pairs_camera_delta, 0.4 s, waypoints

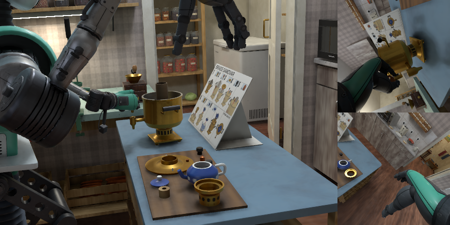R 69 -123 746, 6 96 26, 90 -16 39, 96, tips 15 -12 123, 21 106 124, 4 106 125, -13 107 122, -28 104 102. L -147 -23 1602, 3 6 100, -100 8 3, 5, tips 17 -33 124, 15 -61 126, 6 -45 62, -10 -43 56, -22 -42 51. Base. Camera 546, -5 -96 -26

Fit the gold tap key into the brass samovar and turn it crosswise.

R: position x=+0 y=-1 z=+0 rotation rx=-0.2 ry=+0.4 rz=+0.4 | L: position x=+0 y=+0 z=+0 rotation rx=-0.1 ry=+0.0 rz=+0.0 grip=-5 thumb thumb_x=+1 thumb_y=-9 thumb_z=-2 index index_x=+1 index_y=+10 index_z=-3 middle middle_x=+0 middle_y=+0 middle_z=+0 ring ring_x=+0 ring_y=+0 ring_z=+0 little little_x=+0 little_y=+0 little_z=+0 | base forward=+0 left=-1 turn_left=+0.0
